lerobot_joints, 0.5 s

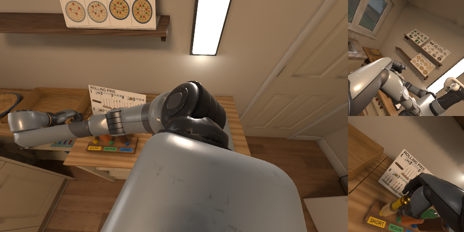R joints 50 15 -36 51 5 -101 109, 683 -238 270, -1 0 -100, 12 -99 0, 34, tips 16 21 124, 26 71 125, 6 71 125, -13 42 59. L joints 16 60 68 114 -38 102 -105, 170 296 834, -27 -93 -24, -96 28 -1, 96, tips 17 13 122, 29 -106 123, 6 -107 125, -18 -107 121. Torso joints 870. Base. Head -71 54. Camera 75 -68 835, 19 -56 -81, -95 -32 0
{"right_j1.pos": 50.0, "right_j2.pos": 14.6, "right_j3.pos": -35.6, "right_j4.pos": 50.8, "right_j5.pos": 5.5, "right_j6.pos": -100.7, "right_j7.pos": 109.5, "right_grip.pos": 35, "right_thumb_x.pos": 16.2, "right_thumb_y.pos": 20.9, "right_thumb_z.pos": 123.8, "right_index_x.pos": 25.7, "right_index_y.pos": 71.0, "right_index_z.pos": 125.1, "right_middle_x.pos": 5.6, "right_middle_y.pos": 71.0, "right_middle_z.pos": 125.1, "right_ring_x.pos": -13.4, "right_ring_y.pos": 41.6, "right_ring_z.pos": 59.3, "left_j1.pos": 16.4, "left_j2.pos": 59.8, "left_j3.pos": 67.9, "left_j4.pos": 113.9, "left_j5.pos": -38.4, "left_j6.pos": 102.1, "left_j7.pos": -104.6, "left_grip.pos": 100, "left_thumb_x.pos": 16.9, "left_thumb_y.pos": 12.7, "left_thumb_z.pos": 121.9, "left_index_x.pos": 29.1, "left_index_y.pos": -106.0, "left_index_z.pos": 123.5, "left_middle_x.pos": 5.6, "left_middle_y.pos": -106.9, "left_middle_z.pos": 124.6, "left_ring_x.pos": -18.0, "left_ring_y.pos": -107.0, "left_ring_z.pos": 121.0, "t1.pos": 869.7, "forward.pos": 0.0, "left.pos": 0.0, "turn_left.pos": 0.0, "pan.pos": -71.4, "tilt.pos": 54.0}

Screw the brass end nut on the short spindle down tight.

{"right_j1.pos": 33.9, "right_j2.pos": 33.4, "right_j3.pos": -37.5, "right_j4.pos": 82.6, "right_j5.pos": 13.6, "right_j6.pos": -73.7, "right_j7.pos": 63.9, "right_grip.pos": 35, "right_thumb_x.pos": 17.2, "right_thumb_y.pos": 21.1, "right_thumb_z.pos": 123.8, "right_index_x.pos": 26.2, "right_index_y.pos": 72.4, "right_index_z.pos": 125.1, "right_middle_x.pos": 5.6, "right_middle_y.pos": 71.2, "right_middle_z.pos": 125.1, "right_ring_x.pos": -13.2, "right_ring_y.pos": 40.6, "right_ring_z.pos": 66.7, "left_j1.pos": 16.4, "left_j2.pos": 59.6, "left_j3.pos": 67.9, "left_j4.pos": 114.0, "left_j5.pos": -38.5, "left_j6.pos": 102.2, "left_j7.pos": -104.7, "left_grip.pos": 100, "left_thumb_x.pos": 16.8, "left_thumb_y.pos": 12.6, "left_thumb_z.pos": 122.0, "left_index_x.pos": 29.1, "left_index_y.pos": -106.0, "left_index_z.pos": 123.5, "left_middle_x.pos": 5.6, "left_middle_y.pos": -106.9, "left_middle_z.pos": 124.6, "left_ring_x.pos": -18.0, "left_ring_y.pos": -107.0, "left_ring_z.pos": 121.0, "t1.pos": 870.3, "forward.pos": 0.0, "left.pos": 0.0, "turn_left.pos": 0.0, "pan.pos": -71.3, "tilt.pos": 53.9}
